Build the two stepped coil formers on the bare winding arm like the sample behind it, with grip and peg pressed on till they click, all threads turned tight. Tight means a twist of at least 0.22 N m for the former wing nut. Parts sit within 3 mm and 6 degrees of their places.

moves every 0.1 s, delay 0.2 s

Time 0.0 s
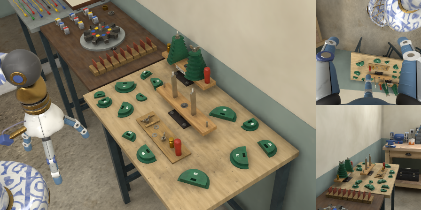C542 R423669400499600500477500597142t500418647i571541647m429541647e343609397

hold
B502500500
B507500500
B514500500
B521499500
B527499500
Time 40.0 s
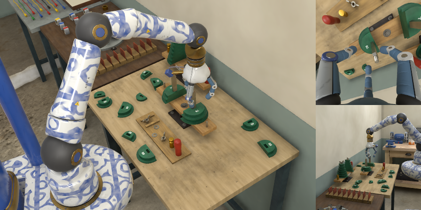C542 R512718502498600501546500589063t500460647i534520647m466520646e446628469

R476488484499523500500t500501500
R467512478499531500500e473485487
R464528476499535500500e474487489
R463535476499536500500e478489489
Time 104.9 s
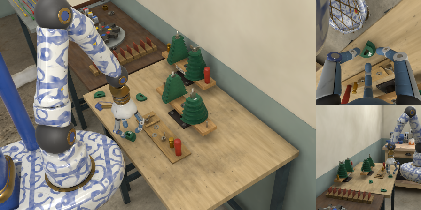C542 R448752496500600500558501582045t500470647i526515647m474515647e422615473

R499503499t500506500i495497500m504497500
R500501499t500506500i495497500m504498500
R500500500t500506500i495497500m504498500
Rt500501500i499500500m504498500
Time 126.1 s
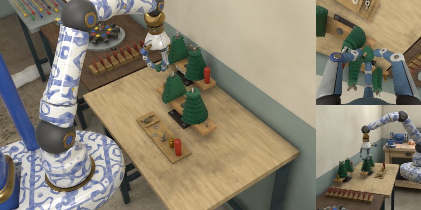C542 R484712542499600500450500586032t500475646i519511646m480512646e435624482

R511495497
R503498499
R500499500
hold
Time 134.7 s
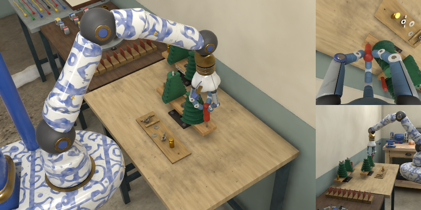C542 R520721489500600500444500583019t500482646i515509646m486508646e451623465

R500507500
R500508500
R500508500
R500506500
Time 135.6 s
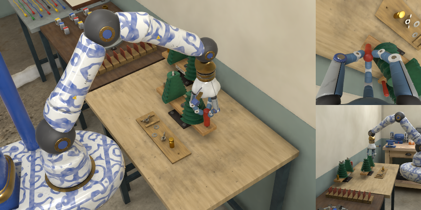C542 R520727490500600500444500583019t500482646i515509646m486508646e453625466

R500508500t500524486i471483478m529483478
R500508500
R500509500
R500512500t500526484i468481474m532482474
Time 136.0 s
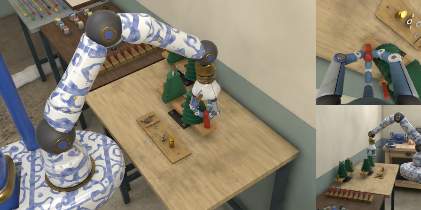C542 R520729490500600500444500583018t500482645i515508645m486508646e454626467

R500515500499500501500t500529482i465480470m535480469
R500517500t500531478i462478465m538478464
Rt500531479i462478466
Rm537478465
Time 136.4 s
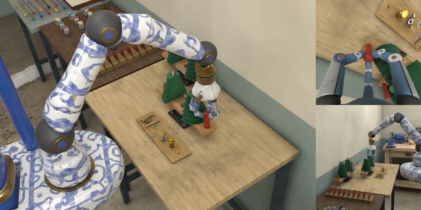C542 R520730490501600500444501583017t500483644i515509644m487508645e455626467

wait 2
R499511500
R499507500
R500503500
R500499500
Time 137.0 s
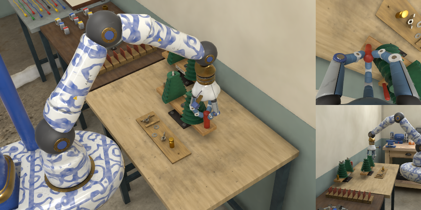C542 R520730490500600499444501583017t500483644i515508644m487508645e454626467

R499498500
Rt500529481i464479469m536479468
Rt500526484i467481474m533481473
Rt500527484i466481473m533481472
Rt500530481i463479468m536479467
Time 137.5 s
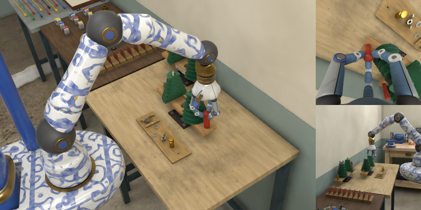C542 R520730490500600499444501583018t500483645i515508645m487508645e454626467

Rt500532479i462478466m538478465
hold
hold
R500498500
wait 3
Rt500517491i478487486m522487486
Rt500499500i499500500m501500500
Ri501500500m499500500
Rt500499500i501501500m499501500
Rt500499499i501501499m499501499
Rt500498499i501501499m499501499
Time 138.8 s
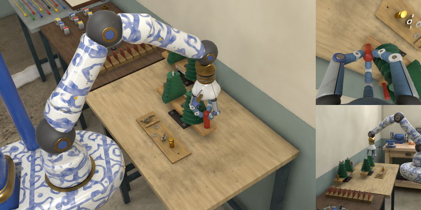C542 R520729490500600499444500583022t500480646i517509646m485508646e454626467

Rt500493500i506504500m492505500
Rt500493501
Ri505503501
Rt500498501m497502501
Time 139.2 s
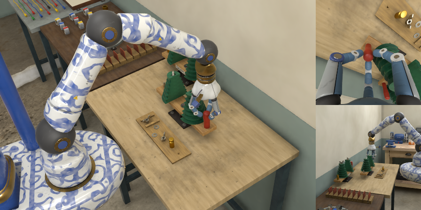C542 R520729490500600499444501583031t500476645i520511645m481511646e454626467

hold
hold
R499488499
R496477498500502500500
R481474493500511500500
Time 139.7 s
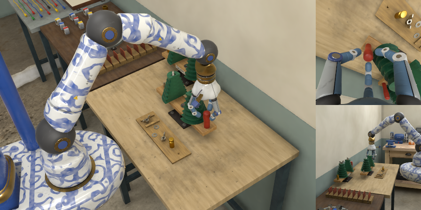C542 R520729490499600499444501583039t500472646i524513646m476514647e454626467

R465481487500522500500t500502501i498499501m503498500e466478489
R456505483501527500500t500504501i496498501m504497500e468481491
R454529483500528500500t500502500i499499500m501499500
R457541484500527501500t500509496i488493495m512493495
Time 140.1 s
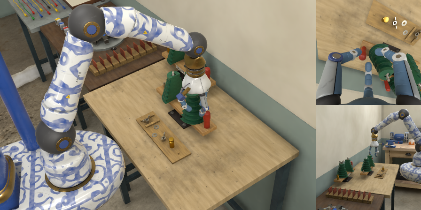C542 R507722485500600500468500595036t500474647i522513647m478513647e441617462

R461540486500525501500t500502500i499499500m501499500
R471530488500518500500
R482519492500511500500
R491509496500506500500
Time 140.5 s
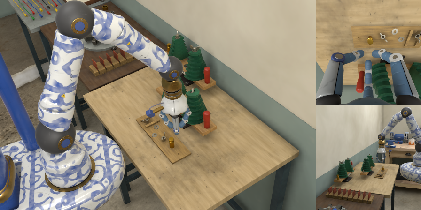C542 R491737480500600500501500600024t500479646i517510645m483509645e438616463

hold
hold
hold
R500500500
hold
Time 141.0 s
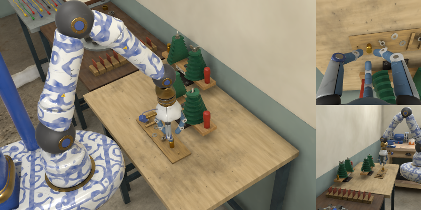C542 R488740479500600500508500600030t500477647i520511647m480511647e437616463

hold
R499506501
R498512501500499500500
R499517501
R499518501t500504500i497499500m503499500
R499514500t500506500i495497500m505498500
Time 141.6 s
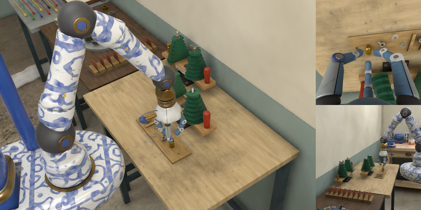C542 R487744479500600500508500600030t500477647i520511647m480511647e440618465

R500508499t500506500
R500503500t500506500i495497500m505497500
Rt500506500i495497500m504497500
Rt500506500i495497500m504497500
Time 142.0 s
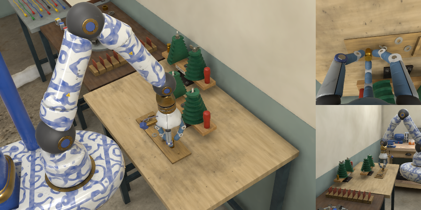C542 R487749479500600500507500600020t500483647i516509647m484509647e443620467

Rt500500499i494497500m505497500
Rt500505497i494497496m506497497
Rt500513493i484491490m516491490
Rt500521488i476487482m524487482
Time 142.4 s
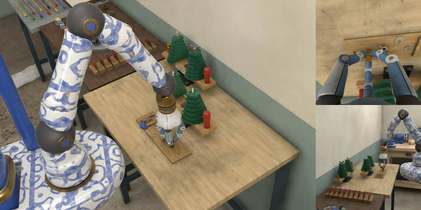C542 R487749480500600500507500600013t500486647i512507648m487507648e443620467

Rt500522488i475486481m525486481
R500499500t500520488
R500493500m524485482
R500486501t500519489i475485481
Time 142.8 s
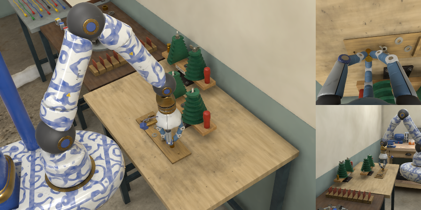C542 R487749480500600500507500600008t500489646i511506646m489507646e443620467

R499480507
R498476517
R497470531
R495465541
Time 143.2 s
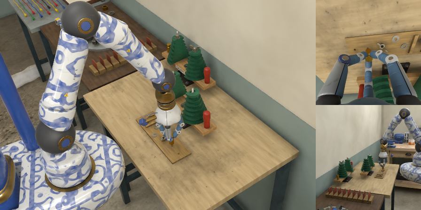C542 R487743482501600500508500600008t500489646i511506646m489507646e438617465

R495463546500501501500
R495462548
R494463548e489501510
R494464547
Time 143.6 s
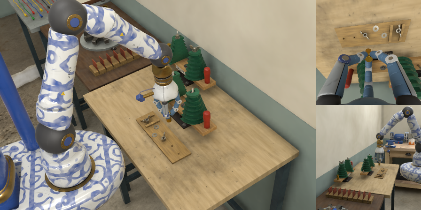C542 R486727500500600500508500600008t500489646i511506646m489507646e431615466

R495464548500501500500
R495466549
R494480552501501500500
R494497554
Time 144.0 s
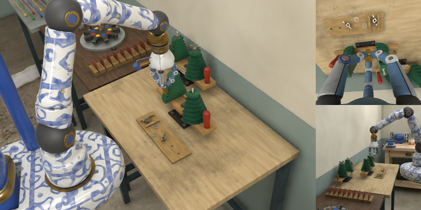C542 R485711520500600499509501600008t500489646i511506646m489507646e429617473

R495517549
R496529541501501500500
R497528529
R498520518
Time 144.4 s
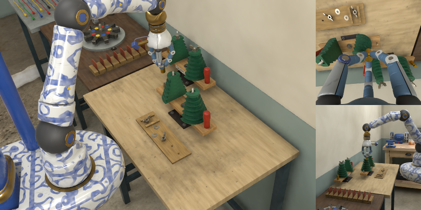C542 R483711540500600499510501599008t500489646i511506646m489507646e432623483

R499510508t500518489m524484481
hold
hold
hold
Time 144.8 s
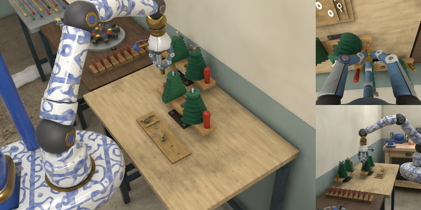C542 R482720549500600500511500599008t500489646i511506646m489507646e434630490

hold
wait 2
R500507499501500500500
R500515498502500501500
R500519497503500501500
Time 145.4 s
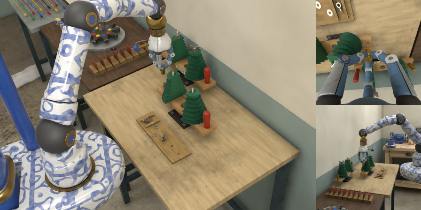C542 R483720549500600500511500599008t500489646i511506646m489507646e434630490

R500519497503500500500e500502502
R500514498
R500509500
R500506500
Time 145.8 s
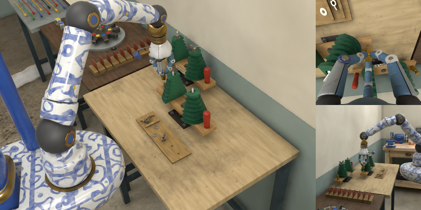C542 R483727548500600504511496599008t500489646i511506646m489507646e435630490

R500506499
R500507499
R500508500
R500506500
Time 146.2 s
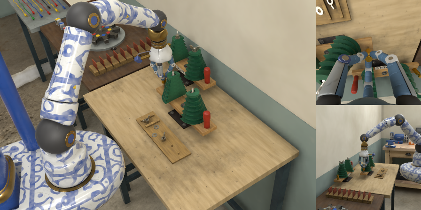C542 R482731548500600504511496599008t500489646i511506646m489507646e435631491

hold
hold
R500505500t500522487i471483476m528481476
R500508500t500530479i463479463m536477463
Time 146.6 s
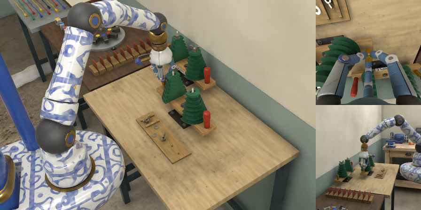C542 R483733548500600504511496599008t500489646i511506646m489507646e436632492

R500510500t500531477i462478461m537477461
R500510499
R500512499t500530478
R500513499
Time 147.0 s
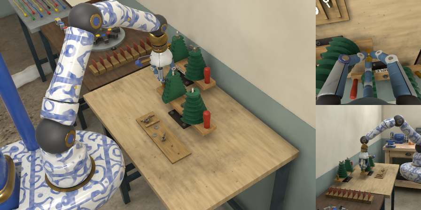C542 R482735548500600504511496599007t500490645i510506646m489506645e436633493

R500512499t500531476m537478463
R500515500
R500516500
R500516500499500501500
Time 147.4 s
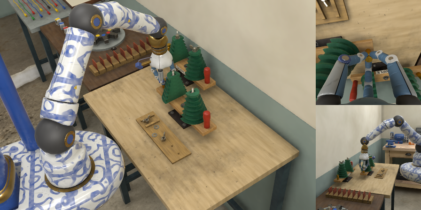C542 R482737548501600505511495599007t500491645i510506645m489507645e437633493

hold
hold
R500511500
R500506500
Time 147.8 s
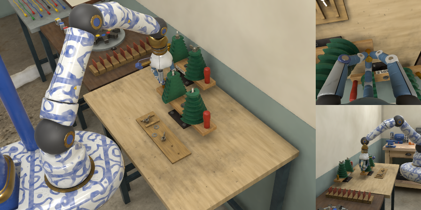C542 R482737548501600506511494599007t500491644i510506645m489507645e437633493

R500502500
R500498500
R500497500
hold
